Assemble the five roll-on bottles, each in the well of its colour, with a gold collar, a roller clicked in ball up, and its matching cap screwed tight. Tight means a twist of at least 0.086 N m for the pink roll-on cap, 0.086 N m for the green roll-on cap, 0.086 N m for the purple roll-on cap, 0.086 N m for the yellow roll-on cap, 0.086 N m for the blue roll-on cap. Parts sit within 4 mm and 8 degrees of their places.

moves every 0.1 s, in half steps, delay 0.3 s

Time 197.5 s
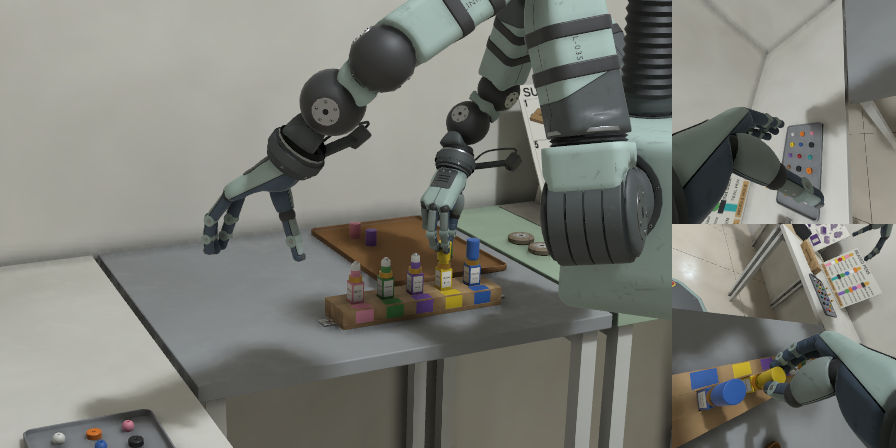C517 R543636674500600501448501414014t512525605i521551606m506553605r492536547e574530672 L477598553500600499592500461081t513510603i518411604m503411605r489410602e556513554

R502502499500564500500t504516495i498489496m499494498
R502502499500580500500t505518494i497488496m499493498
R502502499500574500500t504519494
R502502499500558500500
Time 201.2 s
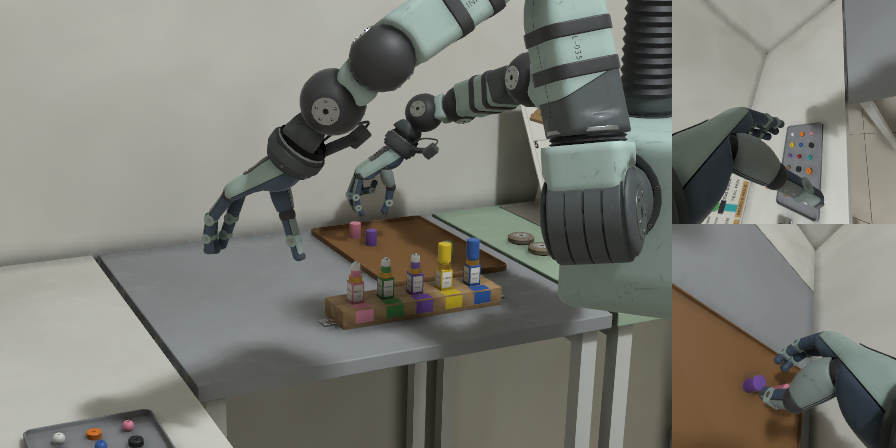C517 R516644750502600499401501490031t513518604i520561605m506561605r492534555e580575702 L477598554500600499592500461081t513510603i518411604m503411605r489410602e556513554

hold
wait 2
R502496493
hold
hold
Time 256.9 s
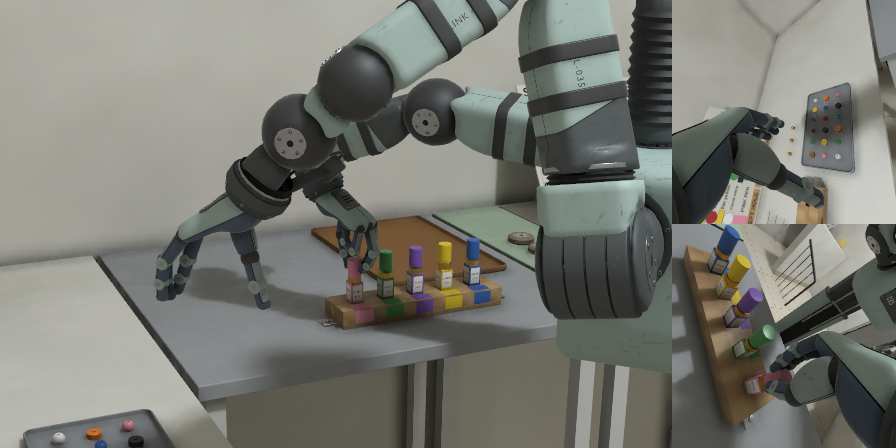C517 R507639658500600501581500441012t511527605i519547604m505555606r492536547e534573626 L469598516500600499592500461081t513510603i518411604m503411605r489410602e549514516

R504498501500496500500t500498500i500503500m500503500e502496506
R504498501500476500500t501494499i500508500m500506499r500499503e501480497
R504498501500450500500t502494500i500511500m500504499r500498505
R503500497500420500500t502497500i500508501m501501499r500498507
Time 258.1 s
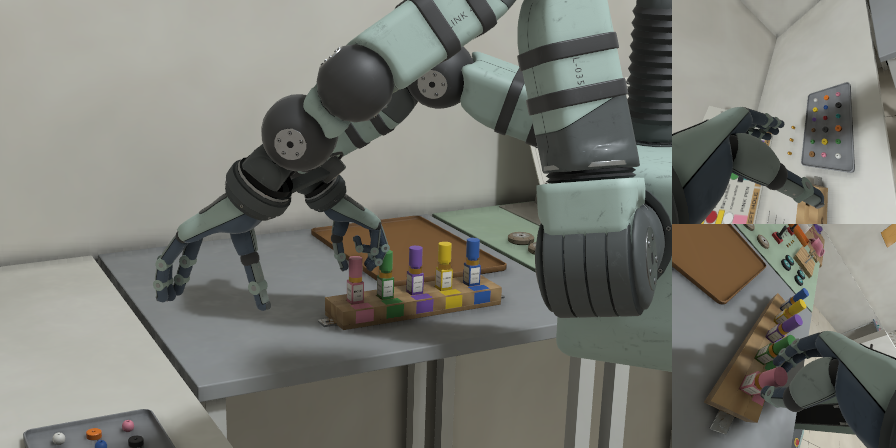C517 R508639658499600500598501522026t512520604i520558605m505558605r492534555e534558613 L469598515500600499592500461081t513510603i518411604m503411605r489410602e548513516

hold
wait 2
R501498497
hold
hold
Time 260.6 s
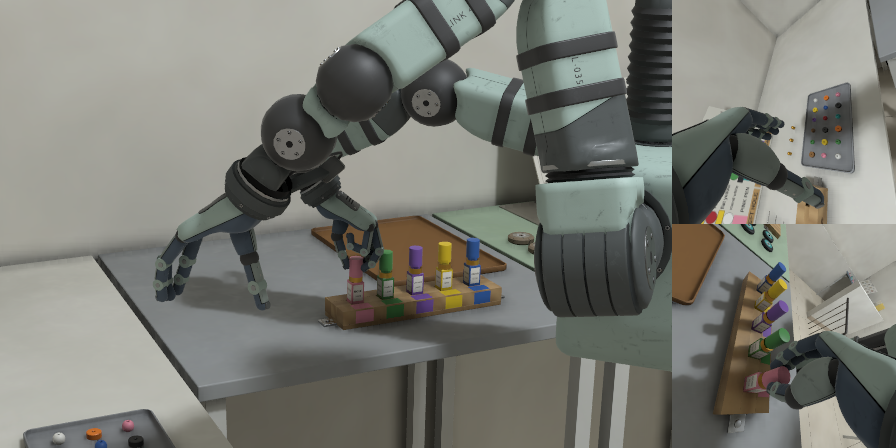C517 R507639658499600501598501481012t509527603i520550604m506554605r492534551e533566619 L469598515500600499592500461081t513510603i518411604m503411605r489410602e548513516

R501498496500540500500
R501498496500538500500t515529486m501483492
R502498495501524502500
Rt517529486r500501499
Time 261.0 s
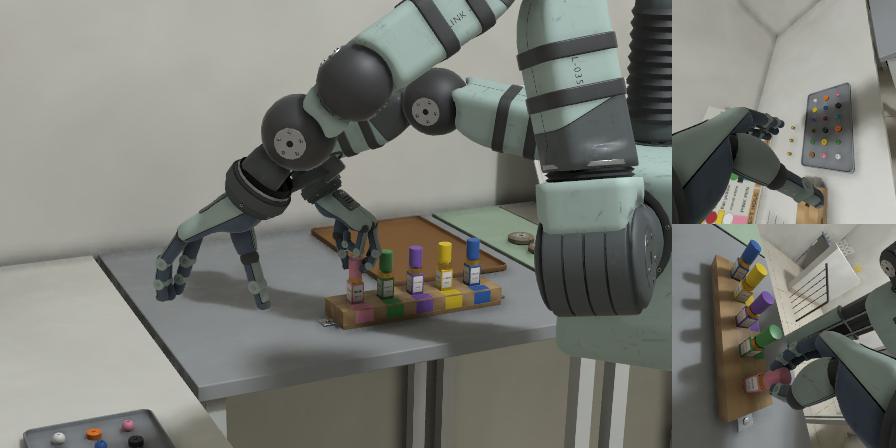C517 R507639658500600501589500454011t505528603i520549604m504554605r492534549e534569624 L469598516500600499592500461081t513510603i518411604m503411605r489410602e548513516

hold
R501498497
Rt512522492i498491497m498487495
R501498497500504500500t504508498i499497499m499496498
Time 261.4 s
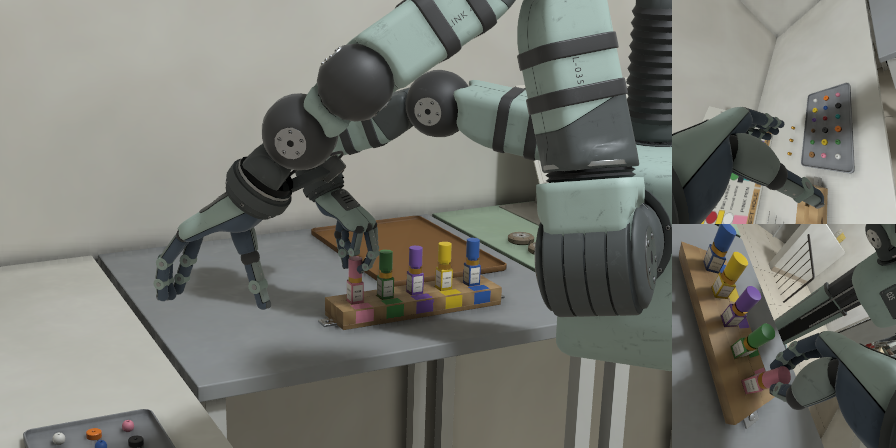C517 R507639658500600501580501439011t506528603i520549604m506554605r492535548e535571627 L469598516500600499592500461081t513510603i518411604m503411605r489410602e548513516

Rt499500500i499500500m500501500
Rt500499500i499500500
Ri500501500
R504498499t502499500i500501500m500501500
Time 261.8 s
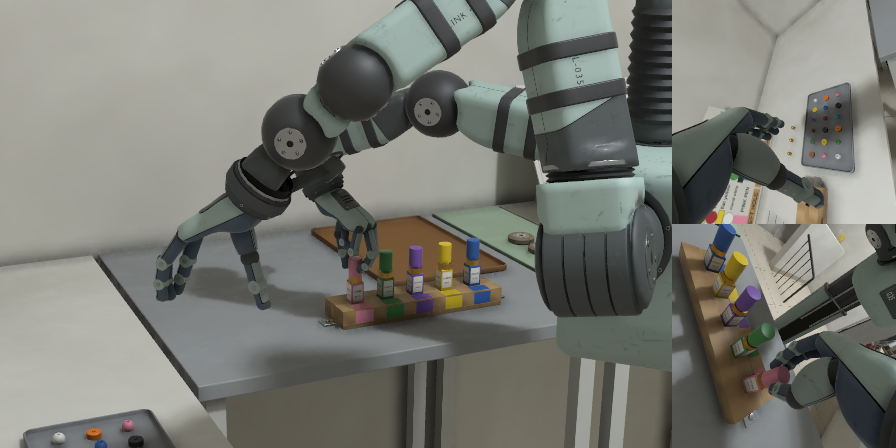C517 R507639658500600501579501439012t506527603i521550605m506554605r492536547e535571627 L469598516500600499592500461081t513510603i518411604m503411605r489410602e548513516

R504496501t502498500i500503500m500503500
R504484501t504494500i500507500m500506500r500499503
R504474501t506494501i500508500r500498505
R506468500500498500500t505496501i499505500m499502500r500498505e506474500
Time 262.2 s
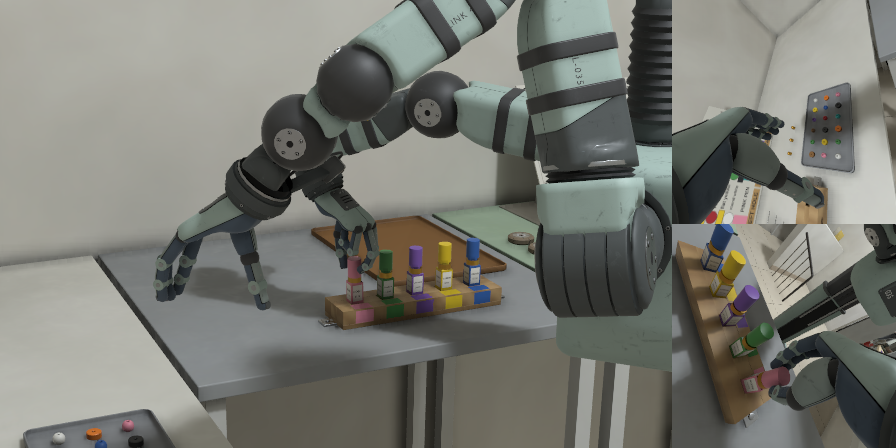C517 R507639658500600501579501438016t505525603i521552605m506556605r492536547e535571627 L469598515500600499592500461081t513510603i518411604m503411605r489410602e548513516

R511470501500494500500m499499500r500499505e508468499
R516474505500484500500t502500500m499498500r500500504
R523482507500474500500
R527486510500468500500m500499500
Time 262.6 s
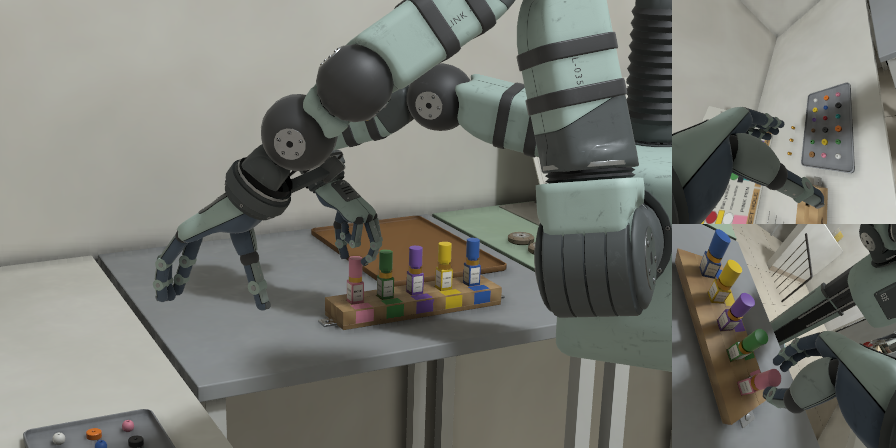C517 R507635658500600501579500439028t511520604i521559605m506561605r492534551e536567627 L469598515500600499592500461081t513510603i518411604m503411605r489410602e548513516

R529490511500464500500
R532494512500464500500
R532498512500464500500
R527502512500468500500
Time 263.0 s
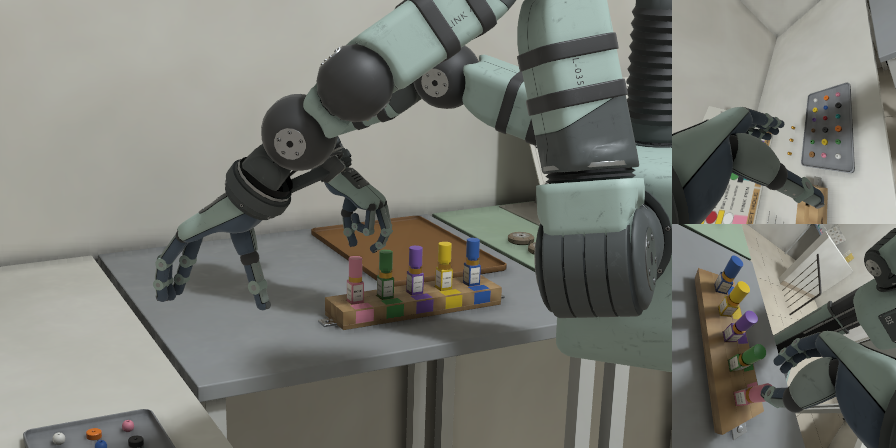C517 R511631660500600500588500452027t512520604i520559605m505559605r492534555e537560625 L469598515500600499592500461081t513510603i518411604m503411605r489410602e548513516

R522504509502474499500
R516508505502482499500
R511508502500486500500
R506506500500470500500
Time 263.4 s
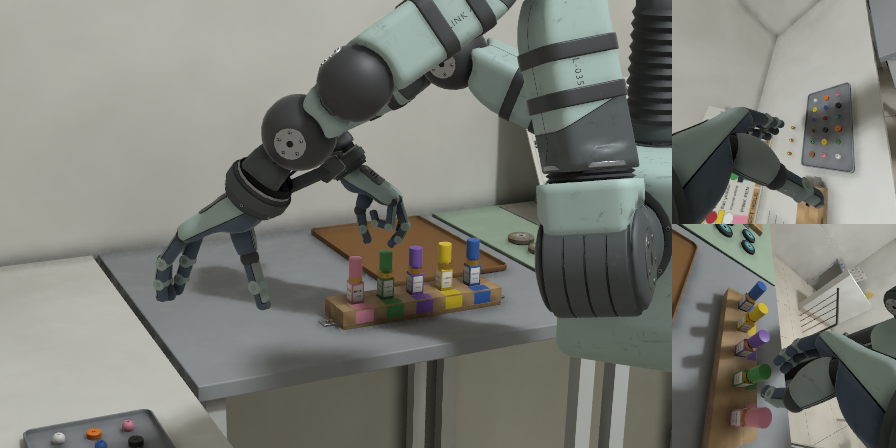C517 R517630663499600500597500476027t512520604i520559605m505559605r492534555e539553623 L469598515500600499592500461081t513510603i518411604m503411605r489410602e548513516

R504500499500448500500
R501498497500420500500
R502496499500400500500
R502496499502390499500
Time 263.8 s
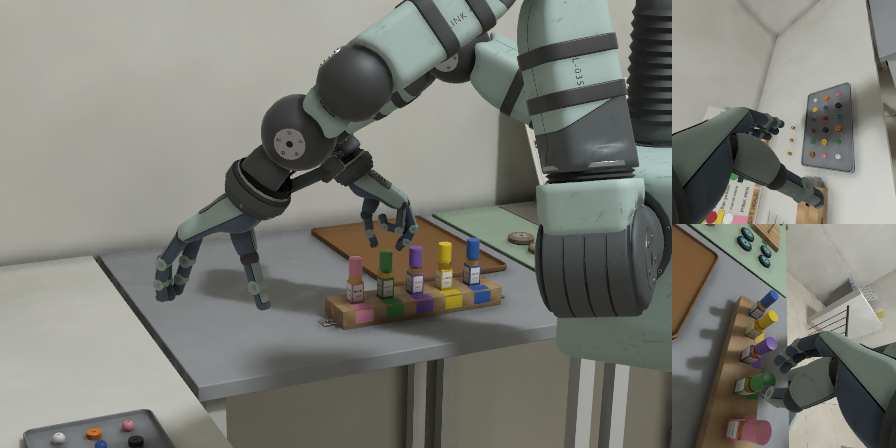C517 R519632664500600500600500492027t512520604i520559605m505559605r492534555e540551621 L469598516500600499592500461081t513510603i518411604m503411605r489410602e548513516

R502498499503388501500
R502500499501388502500
R502498499500388500500e537454479
R501498502500388500500
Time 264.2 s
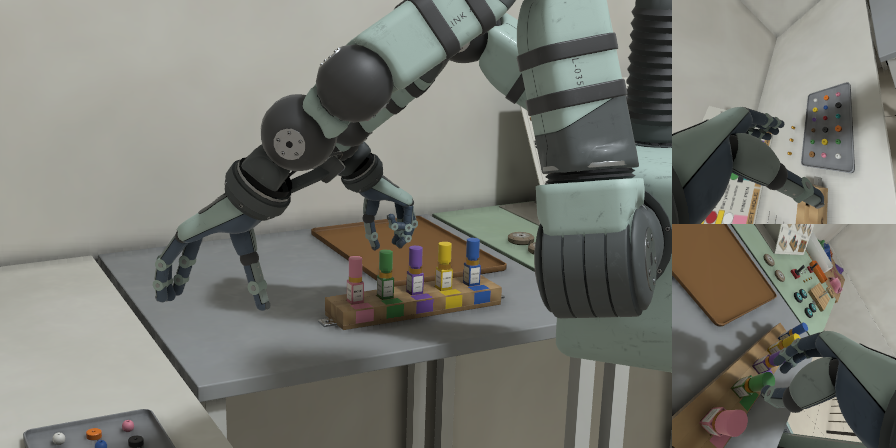C517 R519632664500600500583500556027t512520604i520559605m505559605r492534555e542541609 L469598515500600499592500461081t513510603i518411604m503411605r489410602e548513516

R501498502500386500500
R503498501501388502500
R502498499501388502500
R501500502501392502500e552480577
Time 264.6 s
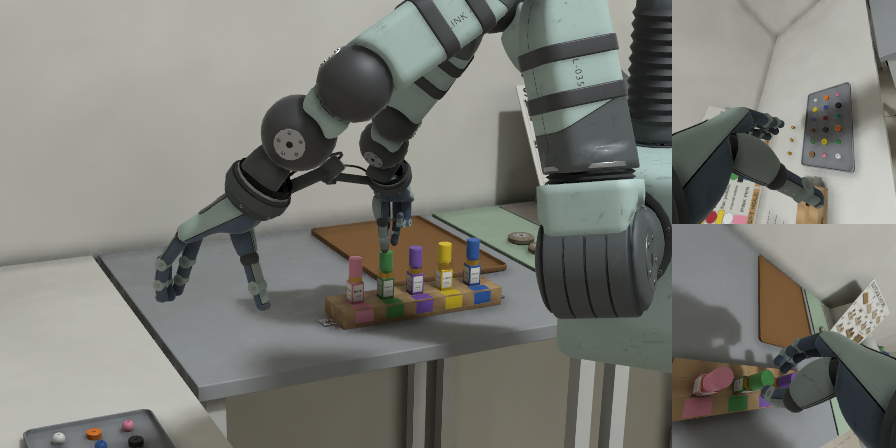C517 R519632663500600499515501599027t512520604i520559605m505559605r492534555e549531604 L469598515500600499592500461081t513510603i518411604m503411605r489410602e548513516

R501500502500394500500
R501500502502396499500
R501498502500394500500
R503498501500390500500
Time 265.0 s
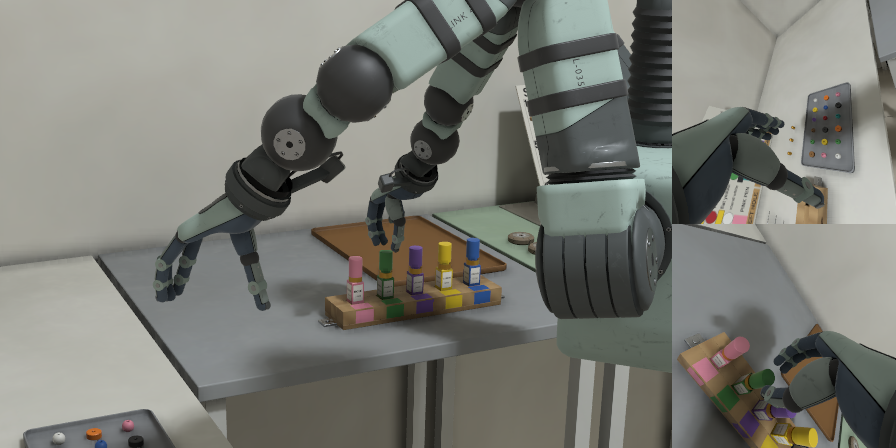C517 R519632663500600499439501579027t512520604i520559605m505559605r492534555e560525614 L469598515500600499592500461081t513510603i518411604m503411605r489410602e548513516

R503498501500386500500
R502500499500386500500
R502500499500386500500
R502500499500386500500
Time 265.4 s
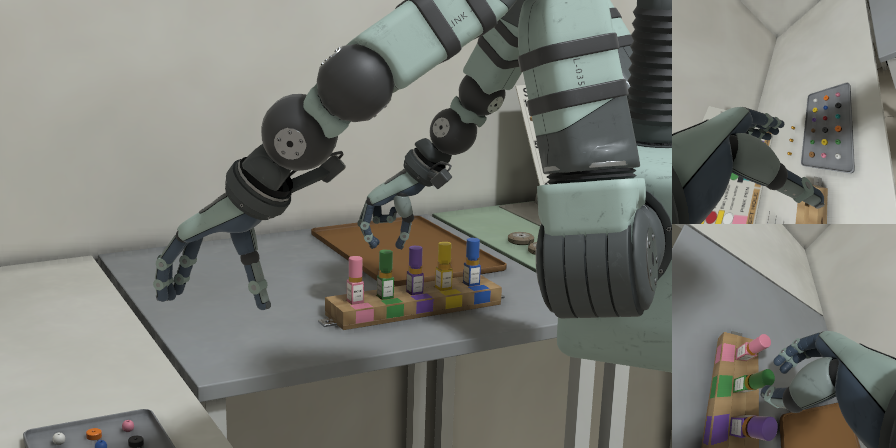C517 R519632663501600499401501515027t512520604i520559605m505559605r492534555e572527634 L469598516500600499592500461081t513510603i518411604m503411605r489410602e548513516

R502500499500388500500
R501498497500388500500
R503498497500388500500
R503500497499388498500
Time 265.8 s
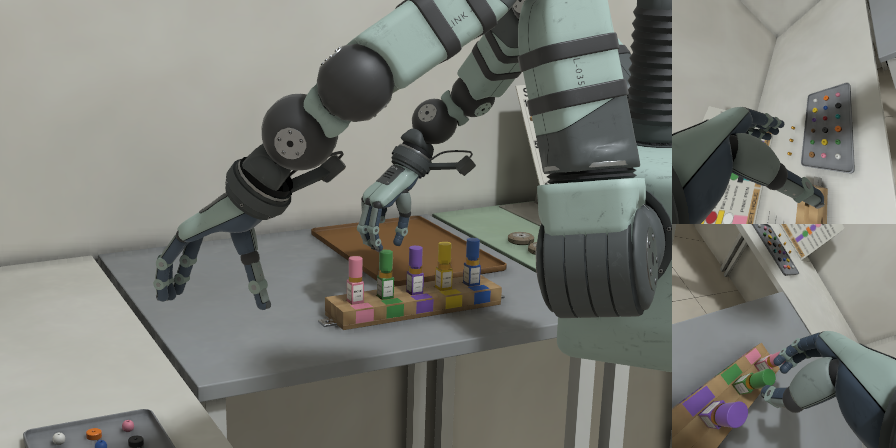C517 R519632664501600500422501437027t512520604i520559605m505559605r492534555e571538646 L469598516500600499592500461081t513510603i518411604m503411605r489410602e548513516

R503500497501390497500
R504498499502390499500
R503498497502390499500
R503498497502404499500e455520473
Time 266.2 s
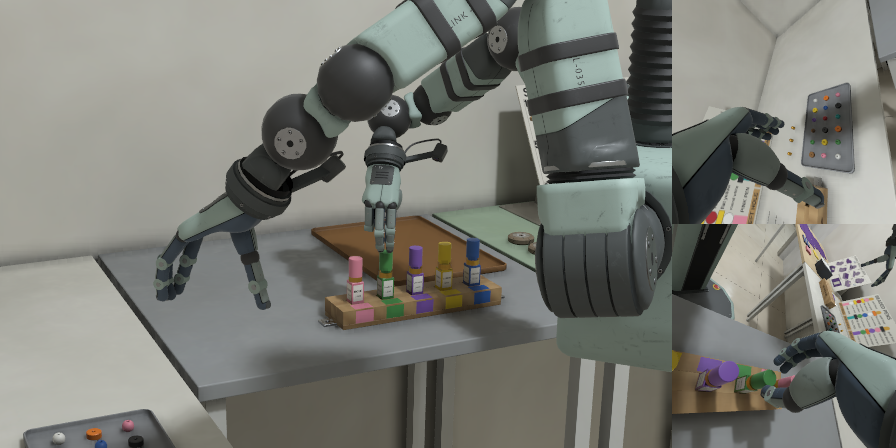C517 R519632663500600500493500400027t512520604i520559605m505559605r492534555e565554654 L469598516500600499592500461081t513510603i518411604m503411605r489410602e548513516

R502498495501422497500e459496465
R502496495499452498500e471490470
hold
hold
